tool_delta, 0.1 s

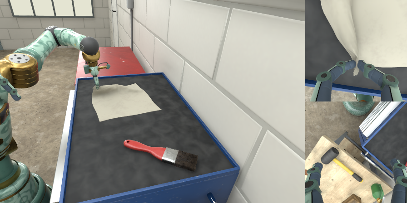R -245 168 233, 0 100 0, 49 0 87, 83, tips 0 -50 96, 0 49 97. L -217 376 713, 5 100 2, 41 0 -91, 0, tips 0 6 94, 0 -5 94. Camera 425, 2 52 85, 100 -4 0

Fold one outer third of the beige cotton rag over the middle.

R500500500500500500500 L495528507500500500500t500491496i500514493
